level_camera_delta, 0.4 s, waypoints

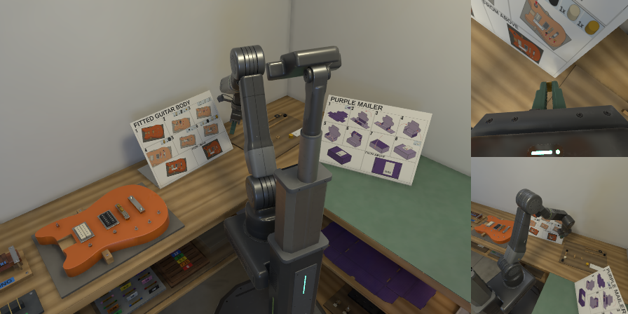R -50 893 1440, -25 97 3, 11 0 99, 9. Base. Camera 1869, -2 59 81, 100 4 0

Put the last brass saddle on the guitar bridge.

R456500353500521500491
